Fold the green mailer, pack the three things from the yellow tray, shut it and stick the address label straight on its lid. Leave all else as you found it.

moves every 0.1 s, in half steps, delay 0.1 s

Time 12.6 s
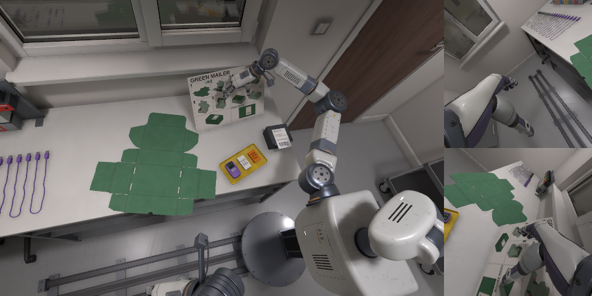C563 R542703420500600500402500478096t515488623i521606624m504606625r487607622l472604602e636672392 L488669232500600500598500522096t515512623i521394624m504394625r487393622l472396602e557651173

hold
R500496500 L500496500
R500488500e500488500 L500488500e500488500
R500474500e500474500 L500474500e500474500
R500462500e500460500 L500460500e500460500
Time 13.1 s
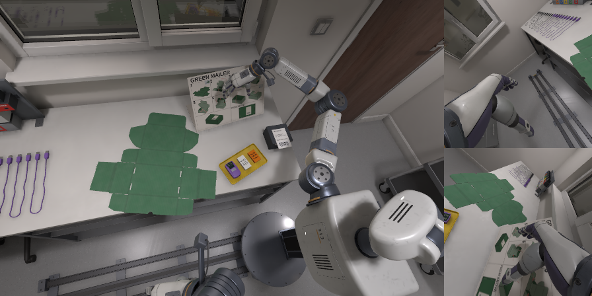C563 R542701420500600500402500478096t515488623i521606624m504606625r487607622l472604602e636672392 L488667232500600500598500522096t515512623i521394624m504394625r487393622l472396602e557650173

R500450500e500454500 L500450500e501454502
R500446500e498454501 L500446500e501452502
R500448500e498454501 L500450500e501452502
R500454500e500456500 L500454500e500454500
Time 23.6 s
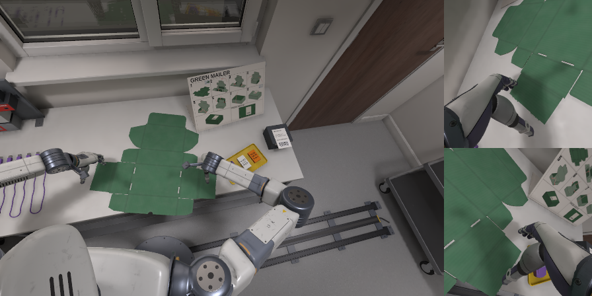C563 R511744339506596475490526596096t515488623i521606624m504606625r487607622l472604602e576662283 L385747333488597477456474414096t515512623i521394624m504394625r487393622l472396602e323658275

Lt505497501i500497499m500499500
Lt534476501i501487494m500492499r500497499
Lt556446489i503478488m500478495r499488496l498496497
Lt551421468i505469477m500465486r497476488l494493495
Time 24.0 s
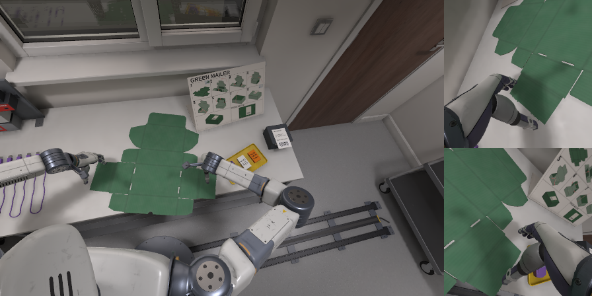C563 R511744339506597475490526596096t515488623i521606624m504606625r487607622l472604602e576662283 L385747333488597477456474414096t538499625i522386621m504388625r487391621l472395602e323658275

Lt514414454i504475480m500469484r496473484l491487489
Lt485436462m500482487l491485486
Lt478465479i501494494m500490491r498490492l494489489
Lt487489495i501497496m501493493r499492492
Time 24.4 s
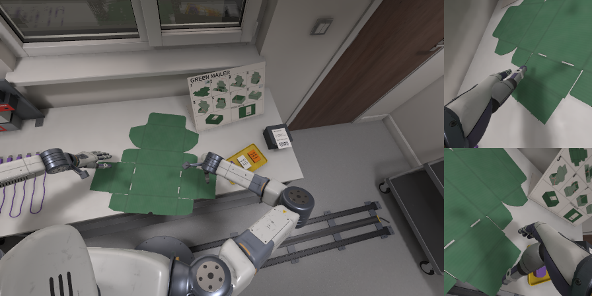C563 R511744339506597475490526596096t515488623i521606624m504606625r487607622l472604602e576662283 L385747333488597477456474414032t566403577i526359601m504353608r483362605l463384593e323658275

Lt493497500i501497496r499494493l498496496
Lt496498500l498495494
Li500499499m500499499e500520487
Le501536477
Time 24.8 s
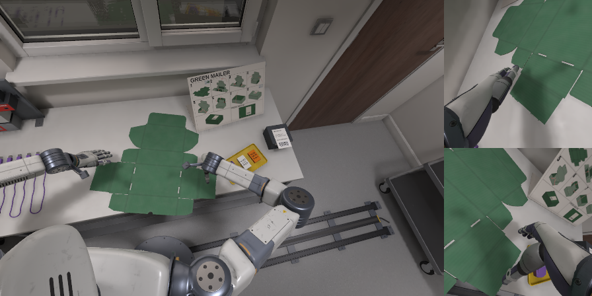C563 R511744339506597475490526596096t515488623i521606624m504606625r487607622l472604602e576662283 L385747333488597477456474414030t556396575i527356597m505347602r482356598l461379588e323658275

Lt501500500e501542472
Le502538476
Lt499500500e504540475
Lt497499500e506542475
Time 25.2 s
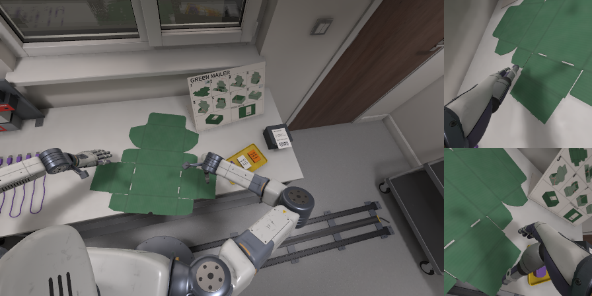C563 R511744339506597475490526596096t515488623i521606624m504606625r487607622l472604602e576662283 L385747333488597477456474414030t557397574i527356597m505346602r482355597l460379588e323665270

Le508542474
L500500500t499499500e512546473
Lt501500500e514548472
Le518552473
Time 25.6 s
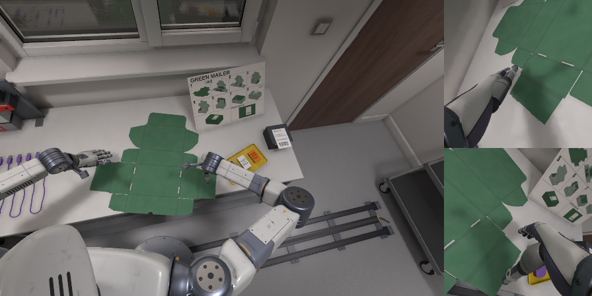C563 R511744339506597475490526596096t515488623i521606624m504606625r487607622l472604602e576662283 L385747333488597477456474414029t555396574i527356597m505346602r482355597l460379587e326676264

Lt501500500l501500500e522554471
Lt501501500e528556470
Lt499500500e534558470
Lt497499500l499500500e538562470
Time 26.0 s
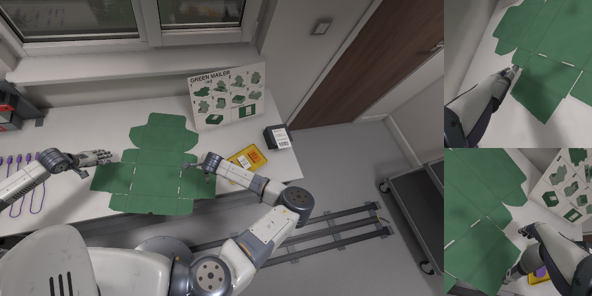C563 R511744339506597475490526596096t515488623i521606624m504606625r487607622l472604602e576662283 L385747333488597477456474414030t557397574i527356597m505346602r482355597l461380589e329684259

Lt494498500l499497496e545564470
Lt498499500e552564472
L501500502t502501500e559564474
Le562560477
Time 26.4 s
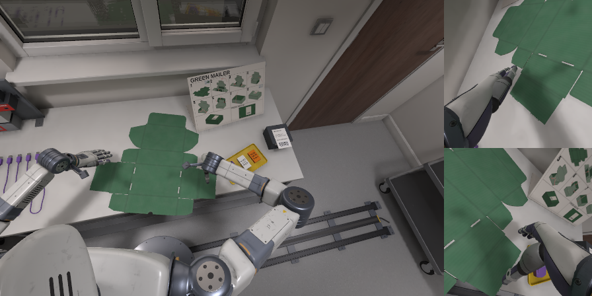C563 R511744339506597475490526596096t515488623i521606624m504606625r487607622l472604602e576662283 L385747333488597477456474414029t553395574i527356597m505346602r482355597l461379588e338697253

L500500500
Le518514496
hold
hold
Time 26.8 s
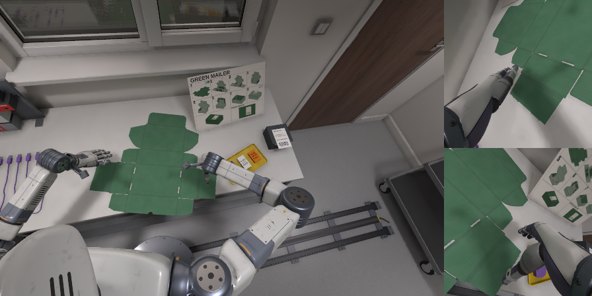C563 R511744339506597475490526596096t515488623i521606624m504606625r487607622l472604602e576662283 L385747333488597477456474414030t555396574i527356597m505346602r482355597l461379588e347705250

hold
hold
Re500512494
Re500534481
Re497550472
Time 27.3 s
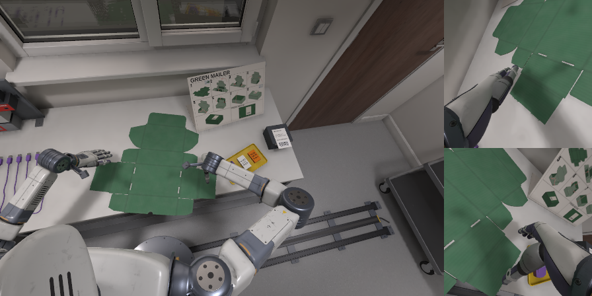C563 R511744339506597475490526596096t515488623i521606624m504606625r487607622l472604602e576665282 L385747333488597477456474414030t555396574i527356597m505346602r482355597l461379588e346705250

Re495556468
Re491558467
Re487558468
Re483558468
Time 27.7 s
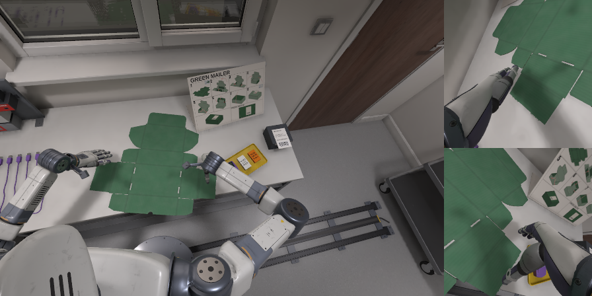C563 R511744339506597475490526596096t515488623i521606624m504606625r487607622l472604602e575676275 L385747333488597477456474414030t555396574i527356597m505346602r482355597l461379588e346705250

Re478560467
Re474562467
Re470562468
Re464562468
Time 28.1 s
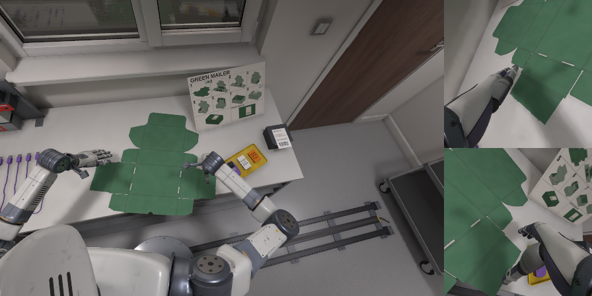C563 R512744339506597475490526596096t515488623i521606624m504606625r487607622l472604602e570688268 L385747333488597477456474414030t555396574i527356597m505346602r482355597l461379588e346705250

R498500501e457562468
Re451562468
Re445562468
Re437560469
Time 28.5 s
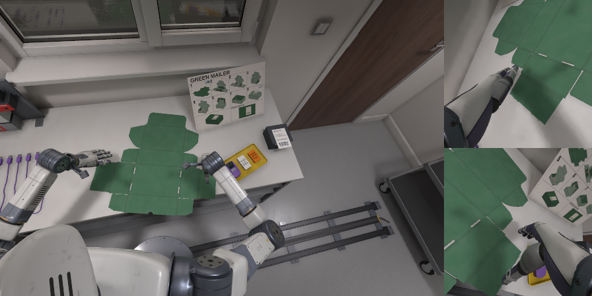C563 R511744339506597475490526596096t515488623i521606624m504606625r487607622l472604602e560701262 L385747333488597477456474414030t555396574i527356597m505346602r482355597l461379588e346705250

Re431558471
Re425554472
Re425548477
R500500500e449530486
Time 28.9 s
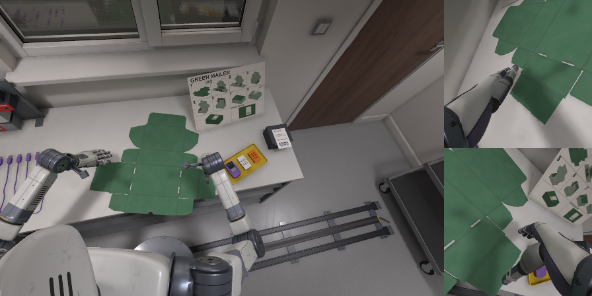C563 R511744339506597475490526596096t515488623i521606624m504606625r487607622l472604602e550709257 L385747333488597477456474414030t555396574i527356597m505346602r482355597l461379588e346705250

Re477512495
hold
hold
hold
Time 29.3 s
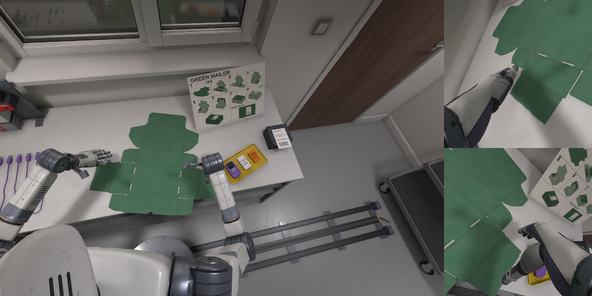C563 R512744339506597475490526596096t515488623i521606624m504606625r487607622l472604602e543713255 L385747333488597477456474414030t555396574i527356597m505346602r482355597l461379588e346705250

R499524498 L499524496l500501500
R499548496 L500548494
R499556492 L501556491
R500546494 L499544492l499496495
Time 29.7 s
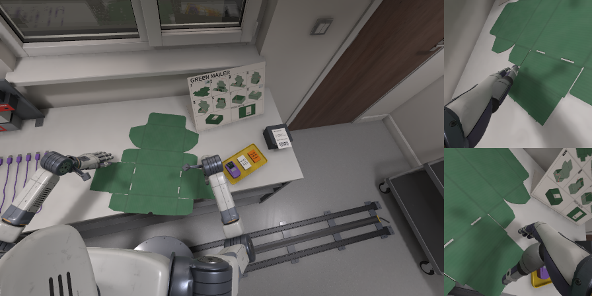C563 R511750339506596474490526596096t515488623i521606624m504606625r487607622l472604602e543714254 L385753332488597477456474414030t555396574i527356597m505346602r482355597l461381591e347705248

R500536494 L499534492
R499528492 L499528492
R500516494 L499516496500500500500
L499506498
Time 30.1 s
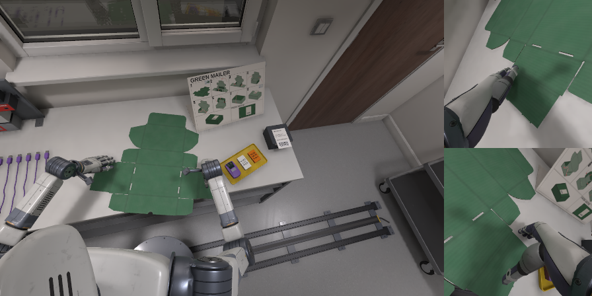C563 R511756337506597475490525596096t515488623i521606624m504607625r487607622l472604602e542715250 L385760331488597478456475414030t555396574i527356597m504345601r482355597l461380588e348707246

hold
hold
R500504494 L500502494m500502502
R500504487 L500504487
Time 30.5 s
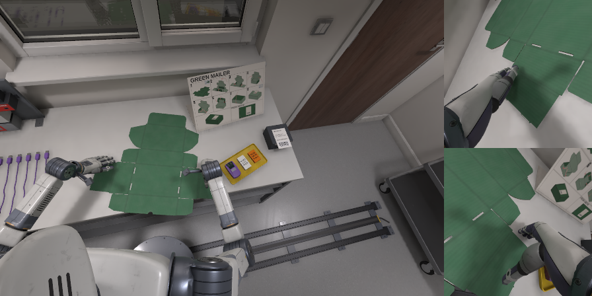C563 R511756337506597476490525596096t515488623i521606624m504607625r487607622l472604602e542715250 L385760330488597478456475414031t555396574i527356597m504345600r482355597l461379588e348707245

R501504483 L499504484m500503503
R498506482m501498501 L497504480498498501500
R485506486497492499500 L496502457498492501500m501504505
R468506494497484499500m501496502 L494502432498484501500
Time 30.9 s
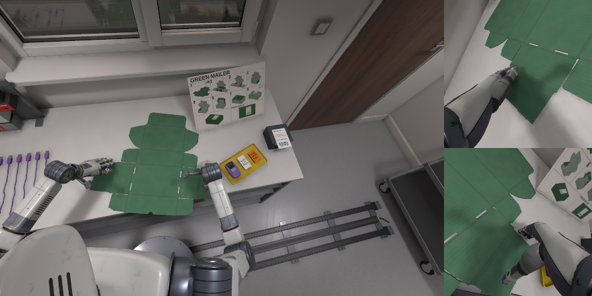C563 R510756335507597477489524596096t515488623i521606624m503608625r487607622l472604602e543715248 L385760326489597478458475413031t555396574i527356597m504344599r482355597l461379588e347706240

R459504497496480499500 L493502416496480501500m501504505
R458504500496478501500 L490504415496480501500m501505506
R458506500496478501500 L491504417498480501500m501506507e501486415
R458506501496478501500m502501500 L493502416498480501500
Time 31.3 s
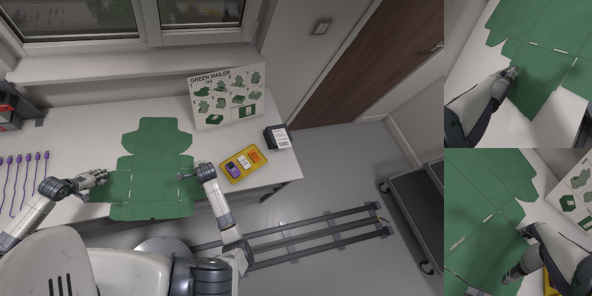C563 R503756335510597478475524594096t515488623i521606624m503604626r487607622l472604602e541715250 L383760309492597477470476408031t555396574i527356597m505345600r482355597l461379588e346703224

R458506500496478499500 L493502416496478499500m500506507
R458506501496478499500m502503499 L491504418496478499500m500506507
R456506502496478499500 L491504418496478501500
R456506502496478501500m501504499 L493504418496480501500
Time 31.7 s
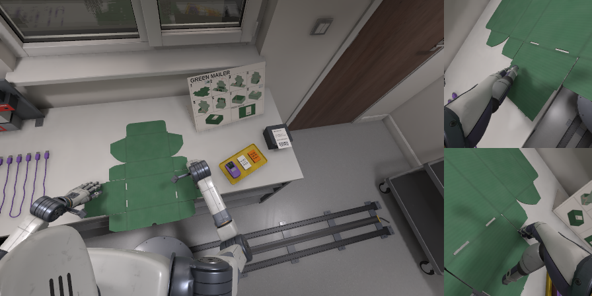C563 R496756335513597479464525590096t515488623i520606624m504604626r487607622l472604602e539715253 L383760295496597476482476405030t555396574i527356597m505345601r482355597l461379588e347700210

R456506502498478501500m501504500 L493504418496480501500m499506506
R460506501497480499500i502500500m501504500 L493504422496480499500
R476504491497486499500 L497504442496486499500
R494506483i502501500 L504504463m499506506
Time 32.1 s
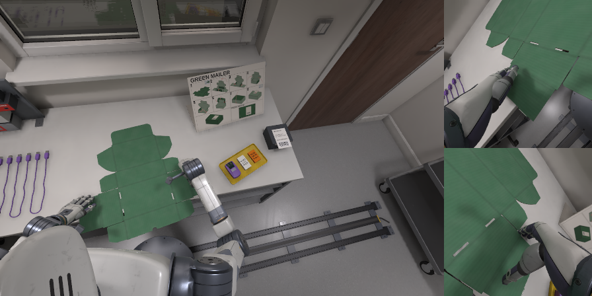C563 R488756335516597481452525584096t515488623i521605624m504607625r487607622l472604602e537715257 L382760279499597476496476403030t555396574i527356597m505346601r482355597l461379588e353692191

R505506477 L508504474
R509506476496498499500 L509504476
Rm500498501
R506502492i500499500m500496501 L502500493
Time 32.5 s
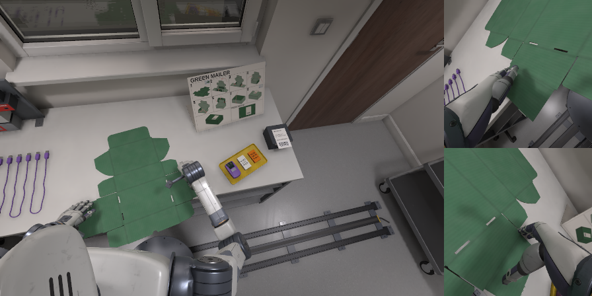C563 R489756332516597481451524583096t515488623i522607624m505611624r487607622l472604602e538715254 L383760275499597476496476403030t555396574i527356597m503347602r482355597l461379588e354690188

R504484499496498499500 L499486503m502506507
R504466499498494501500i499500500m500495501 L493470511498504501500l500501500
R499464484501482504500m499498500 L480476522508512497500
R494478462504468505500 L469492532517520494500m500497497l500501500
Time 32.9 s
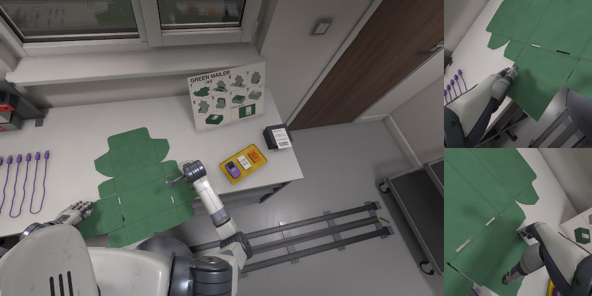C563 R490752332516597481448525582096t515488623i521603625m505606625r487607622l472604602e540715255 L382756276499597476495476403027t555396574i527356597m505352608r482355597l461380589e353689188

R492492450504462507500 L460508537521526493500m500495494l499496495
R489496449504460507500m500501500 L458514539523528492500m500495495
R488496451505460509500 L459516541525528494500
R486496452505460509500 L462518543525526494500m500499499
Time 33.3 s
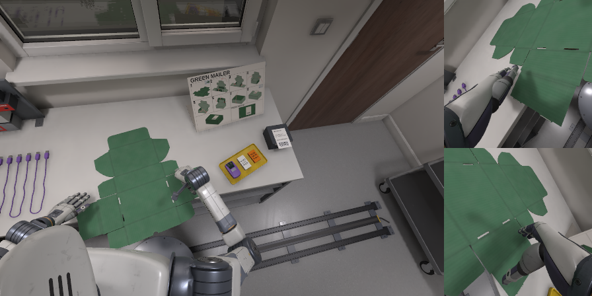C563 R487750321515598490425518563096t515488623i521606624m504606625r487607622l472604602e548712249 L374758285501600492474493404030t555396574i527356597m505346602r482355597l461380589e338679194

R486496452505462509500 L464518544525526492500m500500499
R486496452503462508500 L467518545524526490500
R485496455503462508500 L470522548524528490500m500500499
R482498460504462507500 L476526548522526490500
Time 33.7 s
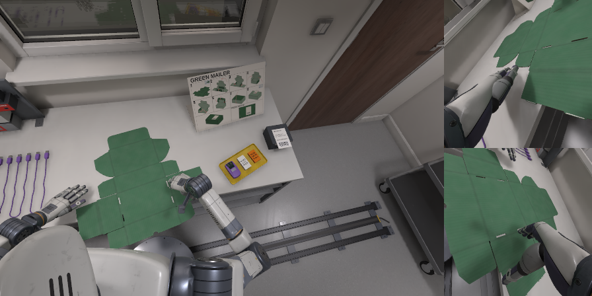C563 R485749313512599496411513544096t515488623i521606624m504606625r487607622l472604602e553710246 L368762293506600507459509409030t555396574i527356597m505347602r482355597l461380588e327671205

R481500462504466507500 L481526544520524491500
R482500464504470507500 L481522538518520492500
R479502463504470505500 L480522534518520490500
R471506457506466504500 L486528534517522488500e504522556
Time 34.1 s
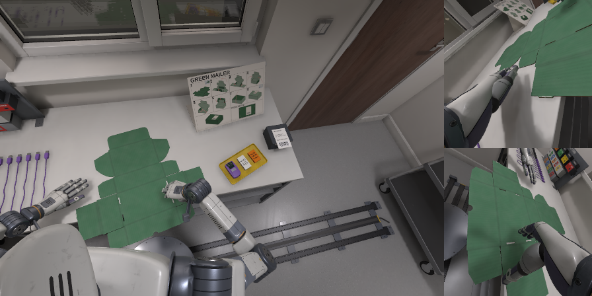C563 R480749304508600502402507520096t515488623i521606624m504606625r487607622l472604602e558707244 L363767304515597521444525421030t555396574i527356597m505347601r482355597l461380588e316661234

R461508454508464506500 L493534541518526485500e516550541
R456510450510462505500 L500540542518528483500
R453512448509462503500e485510494 L501534540516526486500
R450512447509460503500 L502522525508516491500m500500501
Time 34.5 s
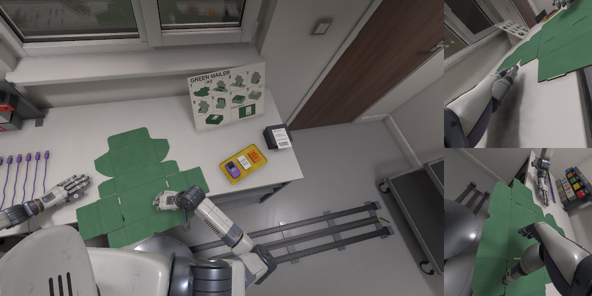C563 R473751296504599509400504497096t515488623i521606624m504606625r487607622l472604602e557708243 L362773311527592528436539434030t555396574i527356597m505347601r482355597l461379588e318669241

R449512448508460504500
R449510448509462503500 L501500502500500500500
R453510455508466504500
R471506472505480503500
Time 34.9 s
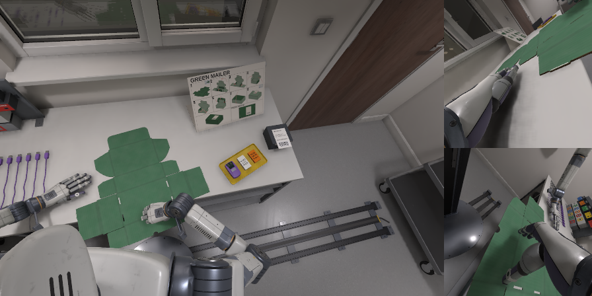C563 R461753285498599517405503468096t515488623i521606624m504606625r487607622l472604602e553711244 L363775314531591529434542438030t555396574i527356597m505347602r482355597l461379588e321674244

hold
L500500500
hold
hold
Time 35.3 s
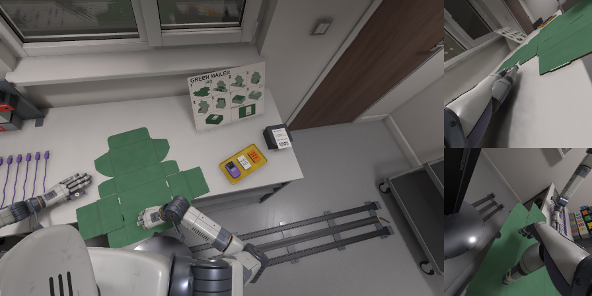C563 R460754283497598518406503465096t515488623i521606624m504606625r487607622l472604602e552711244 L363775314531591528434542438030t555396574i527356597m505347602r482355597l461379588e321674244

R503516503
R509536503500498500500
R509544503
R507536502
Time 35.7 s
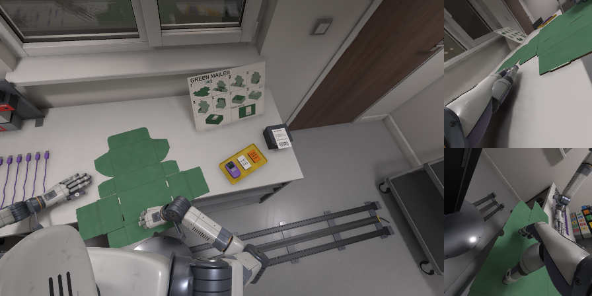C563 R461759284497598517407503464096t515488623i521606624m504607625r487607622l472604602e553711243 L363775314531591529434542438030t555396574i527356597m505347602r482355597l461379588e321674244

R501530502 L518500509500502500500
R500528500 L541502520500506500500
R500520500m500499500 L558502529500510500500
L561502532500510500500
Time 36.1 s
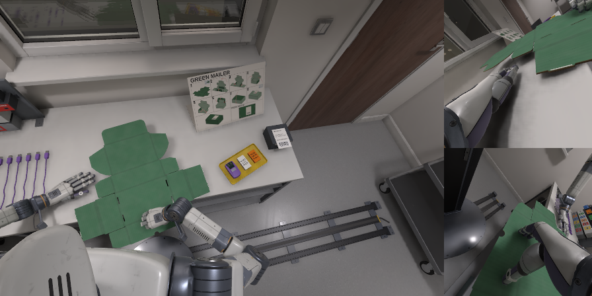C563 R461764284496598517407503464096t515488623i521606624m504607625r487607622l472604602e552711243 L368775316532591528432542440030t555396574i527356597m505347602r482355597l461379588e321675245

R500504500 L560500533500510500500
R500500500m500498501 L561500532500510500500
R500480500m501498501 L560498533500508500500l500501500
R499454503e500500506 L561496532500508500500
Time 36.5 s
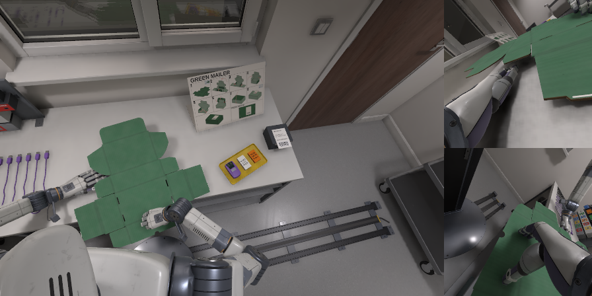C563 R462764284496598517407503464096t515488623i521606624m504607625r487607622l472604602e552711243 L380775323533591525428542445030t555396574i527356597m505347602r482355597l461379588e324679251

R485448530496498499500e480508534 L544496523500506500500
R465464565492496501500 Li500501500m500500499l499496495
R449482593489496499500m500501500 Li500500499r500500501
R442494602487494500500 Li500500499r500500501
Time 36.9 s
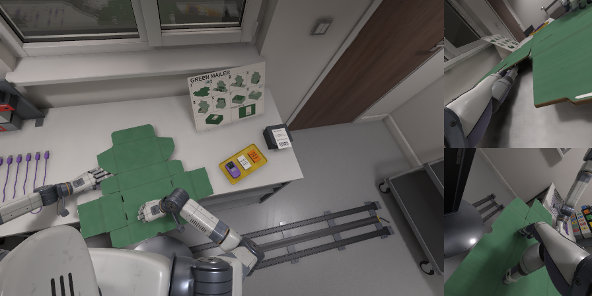C563 R457756292496599514407501463096t515488623i521606624m505605626r487607622l472604602e549712249 L387775326534591524426542447029t555396574i526357598m505347603r482355597l461381590e327682255

R452512582489496499500 Lm499500500r500500501
R474532549494498500500 L500500500m499499500r500500499
R491542518 Li500501501
R498538507m499500500 Li500501502r500500499
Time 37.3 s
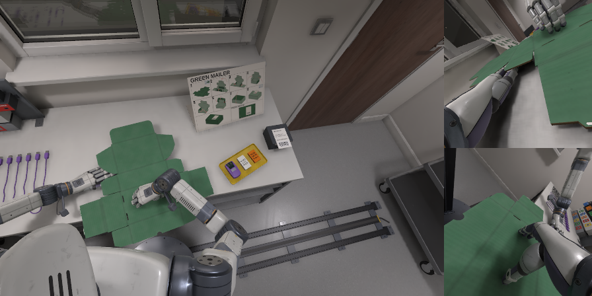C563 R449759306496600507408499460096t516488623i521606624m506606625r487607622l472604602e536713264 L387775326534591524426542447029t555396574i526357597m504347602r482356599l461380589e327682255

R501534502 Lt499499500m501500500r500501500
Lm501501500r500501500
R505530503501500496500t498503501m496501501 Lt500499499i501499499m502500500r500497496
Rt498504501m496502501 Lt501500499m502498498
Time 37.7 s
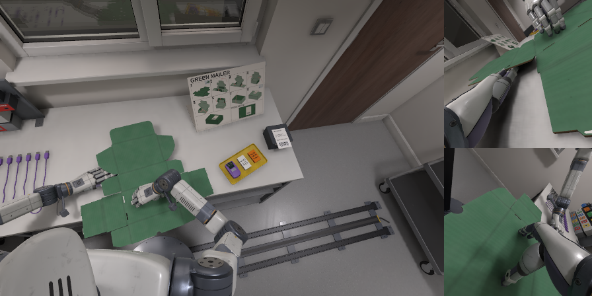C563 R448760306493600507408497460096t516485622i521606624m507605624r487607622l472604602e535713264 L387775326534591524426542447027t555396575i526358598m503349605r483361604l461380588e327682255

R505528503m495503502 Lt502500498m502497496
Rt497505502 Li500499499
Rt497506502m495503502 Lt501500499
Rm495503502 Lm500497496
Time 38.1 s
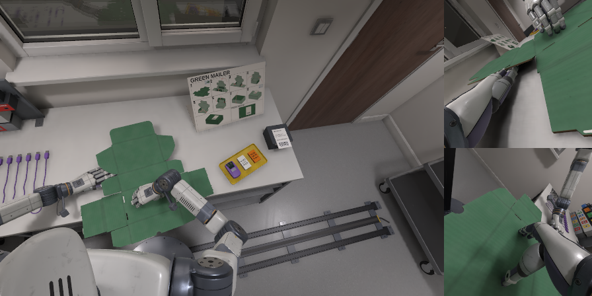C563 R448760306493599507409497459096t516485622i521606624m506605625r487607622l472604602e535714265 L387775326534591524426542447029t555396574i527356597m505348603r483359602l461379588e327682255

Rt497507502m494504502 Lt500499499m500498497
L509498508501502497500
Rm494504501 L538494525500510487500t501500499m500497497
Rt497507502 L569488536495516479500t502500499
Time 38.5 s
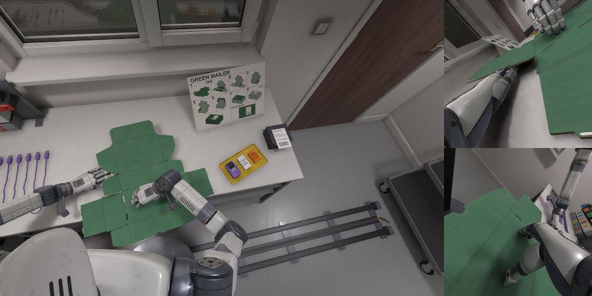C563 R448760306493599508409497460096t516486622i521606624m502608625r487607622l472604602e535714264 L388774327535590524426543448028t554395574i526356597m504348602r483359602l461379588e327682255

Rt497508502 L575478523485516475500
Rt497509503m499499501 L567470498476512474500i501500499
Rm502499501 L552466478468508475500t500500499m500501501
Rt497510503 L544464468464506476500t500500499i503498498m500502502
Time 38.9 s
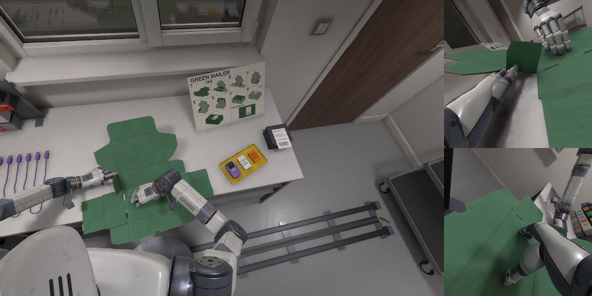C563 R448760307493599508408497461096t516485622i521606624m499609625r487607622l472604602e535714264 L402770327554584508431550448030t558397574i525359600m505345600r483359602l461379588e331684265

Rm504498502 L536466463464504481500t498499499i503497496
Rt497511503 L530470458463504483500t499499500i504497496
Rm503497502 L528472452461502484500t495498500
Rt496512503 L524472446461502486500t498499500
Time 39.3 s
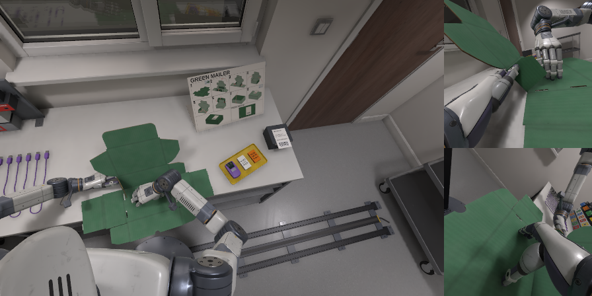C563 R448760307493599508408497461096t516486622i521606624m500609625r487607622l472604602e535714264 L408764319564576489435546439030t559397574i526358598m505347602r483359602l461379588e330682266

Rm504496502 L517476431465500489500t496498500
Rm504495502 L507482428473500494500i504498498
Rt496513503m505494502 L477502457497502505500i504499499
L447520495522506516500t501501501
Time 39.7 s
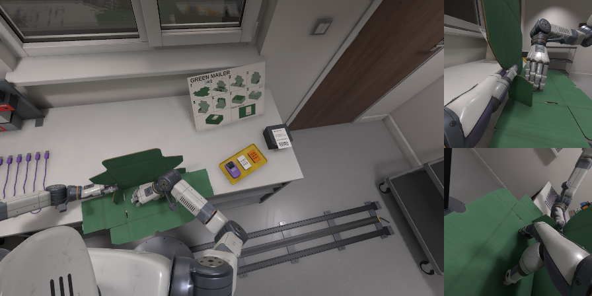C563 R448760307494599509408497461096t515486622i521606624m500609625r487607622l472604602e535714264 L410760305568568475438536431030t555395574i528354593m505347602r483359602l460379588e326677263

Rt496514503m506493501 L432530517534506520500
Rm506493502 L431530521534506520500i501502503
Rt496515504m507492502 L432530519535506522500i500502503l500501500
L430532517536508524500i498502502
